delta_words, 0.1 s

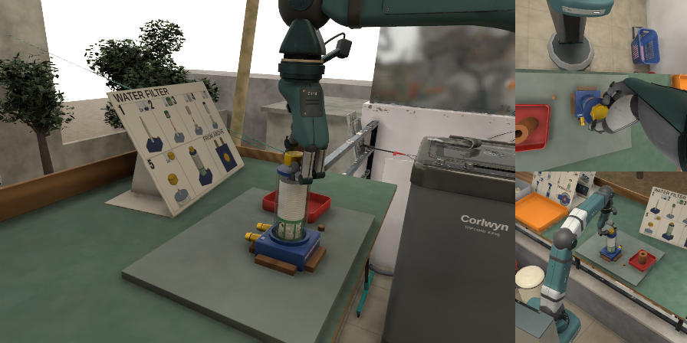R 65 164 543, -20 80 57, 26 60 -75, 25, tips 14 28 126, 23 66 96, 5 70 102. Base. Camera 351, 1 32 95, 100 -4 0

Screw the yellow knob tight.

R right 3 down 2 cw 27 close 15t502513497i500499500m500498501 B500500500
